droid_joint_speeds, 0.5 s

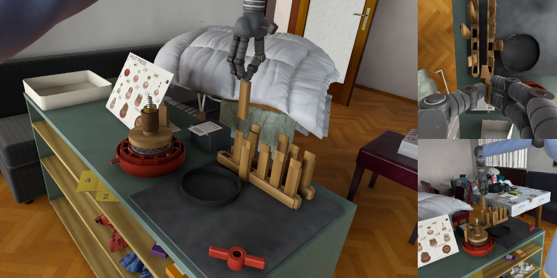R joints 124 5 -125 70 -74 42 -30, 904 10 338, -1 0 -100, -100 0 1, 2, tips 0 -12 176, 15 13 177, -15 12 178. Torso joints 602. Base. Camera 229 -636 600, 57 68 -47, 78 -62 6

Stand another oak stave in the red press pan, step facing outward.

[-0.02, -0.10, 0.16, 0.26, 0.12, -0.10, 0.48, 1.00, 0.000, 0.000, 0.000, 0.000, 0.000, 0.000, 0.000, 0.000, 0.000, 0.003, 0.000, 0.000, 0.000]
